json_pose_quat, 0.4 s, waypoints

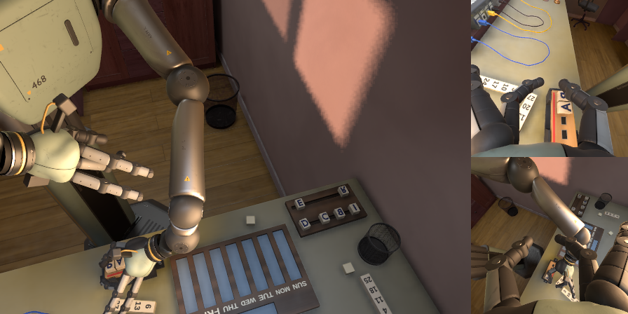R 393 -126 511, 18 73 -66, 97 -24 0, 36, tips 0 -38 145, 23 103 128, 0 16 147, -23 103 128. L 358 -262 157, -65 -58 -49, -70 70 9, 23, tips 0 24 143, 23 -103 128, 0 -17 146, -23 -103 128. Base. Camera 761 -340 974, -29 53 -80, 88 48 0
{"right": {"position": [0.393, -0.126, 0.511], "rotation": [0.255, -0.718, -0.561, -0.324], "gripper": 0.036, "thumb": [0.000, -0.038, 0.145], "index": [0.023, 0.103, 0.128], "middle": [0.000, 0.016, 0.147], "ring": [-0.023, 0.103, 0.128]}, "left": {"position": [0.358, -0.262, 0.157], "rotation": [0.479, 0.352, -0.789, 0.155], "gripper": 0.023, "thumb": [0.000, 0.024, 0.143], "index": [0.023, -0.103, 0.128], "middle": [0.000, -0.017, 0.146], "ring": [-0.023, -0.103, 0.128]}, "base": [0.000, 0.000, 0.000]}

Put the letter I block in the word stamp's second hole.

{"right": {"position": [0.391, -0.127, 0.511], "rotation": [0.254, -0.718, -0.561, -0.324], "thumb": [0.000, -0.038, 0.146], "middle": [0.000, 0.017, 0.147]}, "left": {"position": [0.357, -0.262, 0.157], "rotation": [0.480, 0.351, -0.789, 0.155], "thumb": [0.000, 0.025, 0.144], "middle": [0.000, -0.017, 0.145]}, "base": [0.027, 0.030, -0.060]}
